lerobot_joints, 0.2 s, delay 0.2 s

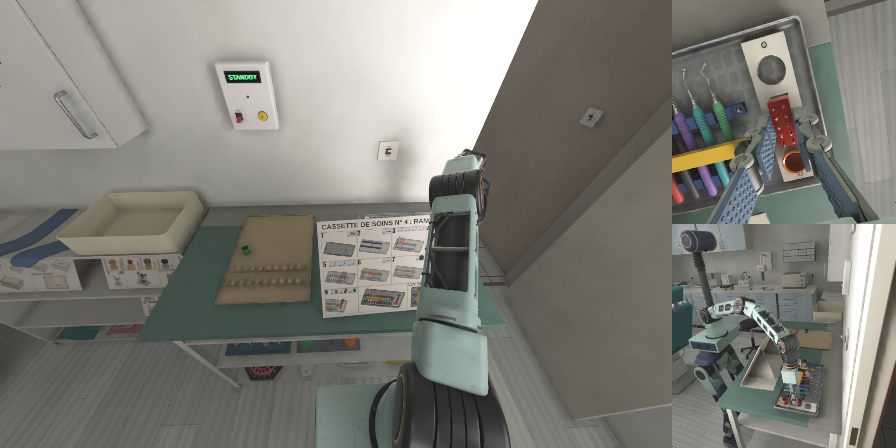R joints 18 69 -28 43 30 69 -39, 657 -321 58, 8 0 -100, 0 -100 0, 21. Torso joints 421. Base. Camera 3 131 682, 72 -3 -69, -4 -100 0
{"j1.pos": 18.1, "j2.pos": 69.2, "j3.pos": -28.0, "j4.pos": 43.3, "j5.pos": 30.3, "j6.pos": 68.6, "j7.pos": -38.8, "grip.pos": 15, "t1.pos": 421.2, "forward.pos": 0.0, "left.pos": 0.0, "turn_left.pos": 0.0}

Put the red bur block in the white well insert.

{"j1.pos": 18.1, "j2.pos": 69.5, "j3.pos": -28.0, "j4.pos": 43.1, "j5.pos": 30.3, "j6.pos": 68.5, "j7.pos": -38.7, "grip.pos": 10, "t1.pos": 421.2, "forward.pos": 0.0, "left.pos": 0.1, "turn_left.pos": 0.0}
